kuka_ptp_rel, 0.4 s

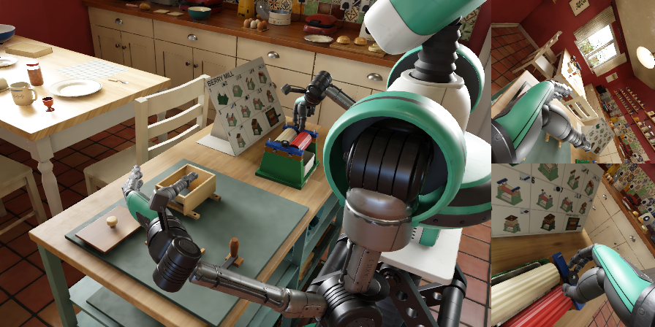R joints 1 33 11 119 6 -96 50, 424 -433 149, -1 -1 -100, 63 -78 0, 33, tips 17 23 124, 24 70 126, 4 70 125, -10 42 57, -22 40 52. L joints -2 0 42 125 86 -77 39, 410 280 322, 31 -95 8, -95 -30 12, 96, tips 15 12 123, 21 -106 124, 4 -106 125, -13 -107 122, -28 -104 102. Torso joints 316. Base. Camera -32 735 738, 42 -74 -52, -85 -52 5

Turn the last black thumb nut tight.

R: PTP_REL {A1 -10.03, A2 9.33, A3 11.02, A4 -4.53, A5 36.26, A6 19.78, A7 -41.72}
R: GRIP(45.9)
R: SET_thumb({thumb_x -0.9, thumb_y -1.5, thumb_z 0.7})
R: SET_index({index_x -0.2, index_y -1.0, index_z -0.6})
R: SET_middle({middle_x 1.1, middle_y -2.0, middle_z -0.1})
R: SET_ring({ring_x 0.1, ring_y -0.4, ring_z 4.3})
R: SET_little({little_x 0.8, little_y -0.8, little_z 4.1})
L: PTP_REL {A1 0.01, A2 -0.05, A3 -0.16, A4 -0.03, A5 -0.17, A6 0.08, A7 -0.04}
